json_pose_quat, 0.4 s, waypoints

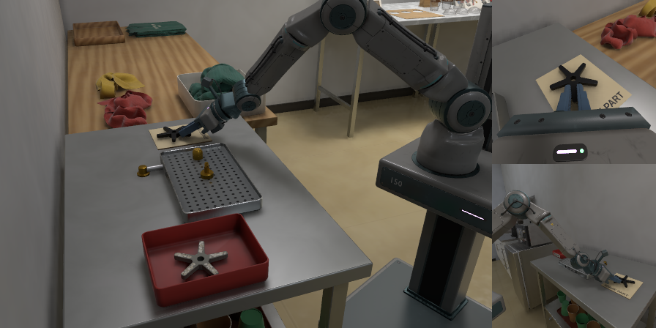R 467 -593 23, 48 -68 -56, -82 -58 0, 11. Camera 1133 405 561, -59 -65 -48, -74 67 0
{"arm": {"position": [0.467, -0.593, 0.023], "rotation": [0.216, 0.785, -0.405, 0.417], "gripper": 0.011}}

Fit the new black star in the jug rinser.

{"arm": {"position": [0.471, -0.581, 0.070], "gripper": 0.000}}
